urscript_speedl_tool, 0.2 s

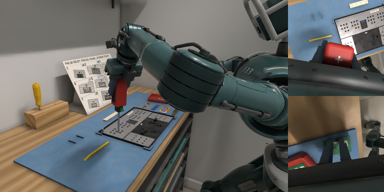R 274 437 1214, 0 100 -1, 88 0 -48, 16. L -80 216 664, -25 90 36, 82 0 57, 42. Base. Camera 458, 2 33 94, 100 -5 0

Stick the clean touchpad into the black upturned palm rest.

speedl(in_tool([-0.001, 0.002, 0.002, 0.00, 0.00, 0.00]), a=5) # right
rq_move(255) # right
speedl(in_tool([0.000, 0.000, 0.000, 0.00, 0.00, 0.00]), a=5) # left
rq_move(181) # left
set_base([0.000, 0.000, 0.00])
